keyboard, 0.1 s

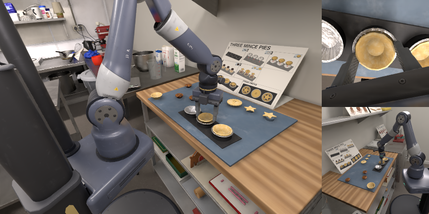R 161 382 564, 0 100 -1, 80 0 -60, 65. Base. Camera 437, -5 49 87, 100 9 0

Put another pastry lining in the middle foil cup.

> f1 x1
